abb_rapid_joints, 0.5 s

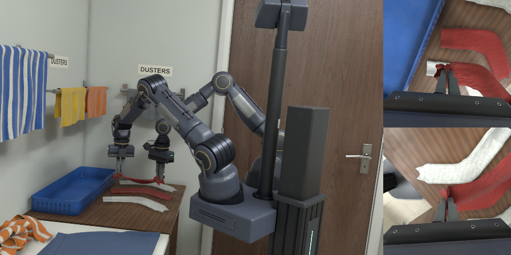R joints -42 59 -6 85 -14 50 -49, 440 97 117, 0 0 -100, 99 12 0, 3. L joints -2 53 -2 71 -22 58 -15, 590 199 117, 0 0 -100, -48 -88 0, 4. Torso joints 539. Base. Camera -678 1130 552, 67 -73 -13, -73 -68 8
T_ROB_R: MoveAbsJ [-41.6,58.6,-6.2,84.7,-13.9,49.8,-48.9], vmax, fine, tool0;
T_ROB_R: g_MoveTo 3.5;
T_ROB_L: MoveAbsJ [-2.4,52.8,-1.6,71.5,-22.5,58.2,-14.7], vmax, fine, tool0;
T_ROB_L: g_MoveTo 3.9;
Set_torso [539.5];
Set_base [0.0,0.0,0.0];

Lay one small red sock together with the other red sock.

T_ROB_R: MoveAbsJ [-34.1,56.9,-7.8,83.3,-14.2,50.6,-58.1], vmax, fine, tool0;
T_ROB_R: g_MoveTo 1.0;
T_ROB_L: MoveAbsJ [-6.7,62.2,-0.6,56.0,-21.1,65.4,-12.2], vmax, fine, tool0;
T_ROB_L: g_MoveTo 6.1;
Set_base [0.1,0.0,0.0];
